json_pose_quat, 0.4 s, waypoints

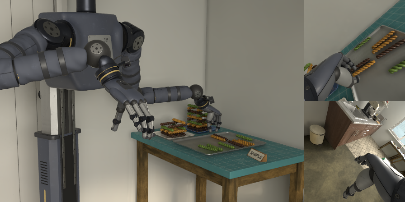R 490 -307 283, 0 0 -100, 100 0 0, 96, tips 15 -12 123, 21 106 124, 4 106 125, -13 107 122, -28 104 102. L 222 716 53, 0 0 -100, -43 -90 0, 10, tips 15 -29 124, 15 -65 126, 6 -43 74, -10 -41 66, -22 -40 59. Base. Camera 1151 -1181 541, -56 81 -16, 82 57 0
{"right": {"position": [0.490, -0.307, 0.283], "rotation": [0.000, -0.707, -0.707, 0.000], "gripper": 0.096, "thumb": [0.015, -0.012, 0.123], "index": [0.021, 0.106, 0.124], "middle": [0.004, 0.106, 0.125], "ring": [-0.013, 0.107, 0.122], "little": [-0.028, 0.104, 0.102]}, "left": {"position": [0.222, 0.716, 0.053], "rotation": [0.000, 0.975, -0.220, -0.001], "gripper": 0.010, "thumb": [0.015, -0.029, 0.124], "index": [0.015, -0.065, 0.126], "middle": [0.006, -0.043, 0.074], "ring": [-0.010, -0.041, 0.066], "little": [-0.022, -0.040, 0.059]}, "base": [0.000, 0.000, 0.000]}

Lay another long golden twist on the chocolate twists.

{"left": {"position": [0.241, 0.718, 0.044], "rotation": [-0.001, 0.975, -0.221, -0.001], "gripper": 0.011, "thumb": [0.015, -0.028, 0.124], "middle": [0.007, -0.044, 0.074], "little": [-0.021, -0.039, 0.060]}}
